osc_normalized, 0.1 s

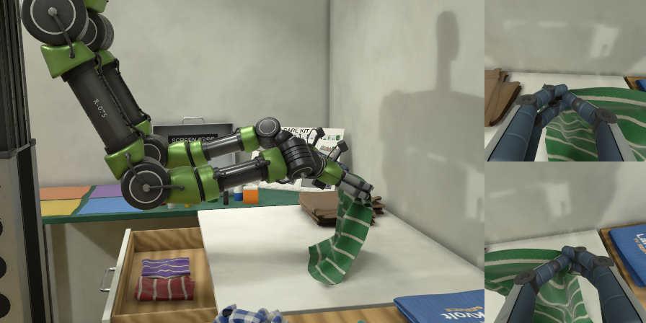R 773 -91 1025, 88 3 -47, 0 -100 -7, 0, tips 0 -1 142, 12 3 146, -12 10 144. L 774 83 1038, 88 3 -47, 0 -100 -7, 0, tips 0 4 144, 12 -5 146, -12 3 144. Base. Camera 292 -1324 1326, 14 98 -17, 99 -14 -2

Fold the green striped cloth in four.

[0.004, 0.000, -0.007, 0.000, 0.000, 0.000, 1.00, 0.000, 0.000, 0.000, 0.000, 0.000, 0.000, 0.000, 0.000, 0.000, 0.003, 0.000, -0.006, 0.000, 0.000, 0.000, 0.99, 0.000, 0.000, 0.000, 0.000, 0.000, 0.000, 0.000, 0.000, 0.000, 0.000, 0.000, 0.000]
